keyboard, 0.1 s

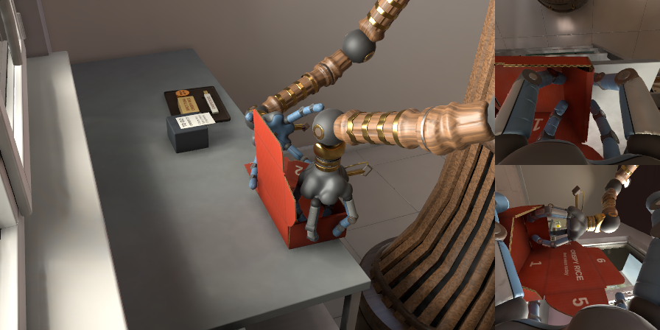R 109 733 1172, 27 -19 -94, -71 -70 -7, 195, tips 0 -136 159, 138 0 162, 0 138 162, -139 0 162. L 184 842 987, 0 100 1, 89 1 -46, 66, tips 0 42 179, 43 0 179, 0 -44 180, -42 0 179. Base. Camera 1675, 0 56 83, 100 0 0

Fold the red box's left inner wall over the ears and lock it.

R> w1 L> f1 x3 ring 1 0 0
